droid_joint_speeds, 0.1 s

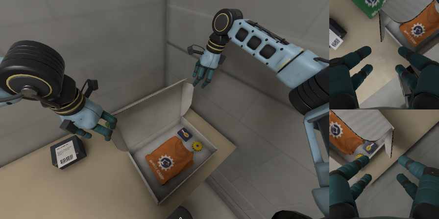R joints 95 33 -81 66 97 -94 45, 589 -177 342, 4 18 -98, 98 -18 1, 46, tips 19 -32 131, 19 31 131, -19 31 131, -19 -31 131. L joints 111 63 -88 137 -76 93 -26, 344 177 350, 14 -3 -99, -19 -98 0, 43, tips 19 30 131, 19 -29 131, -19 -29 131, -19 29 131. Torso joints 780. Base. Head -3 49. Camera 133 -3 677, 66 -3 -75, -5 -100 0

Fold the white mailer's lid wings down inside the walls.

[-0.17, 0.03, 0.00, 0.00, -0.03, 0.16, -0.04, 0.57, 0.000, 0.000, 0.000, 0.000, -0.010, -0.002, 0.000, -0.012, -0.002, 0.000, 0.000, 0.000, -0.21, 0.02, -0.16, 0.05, -0.32, -0.16, 0.00, 0.59, 0.000, 0.000, 0.000, 0.000, 0.000, 0.000, 0.000, 0.000, 0.000, 0.000, 0.000, 0.000, 0.000, 0.000, 0.000, 0.00, 0.00, 0.00]
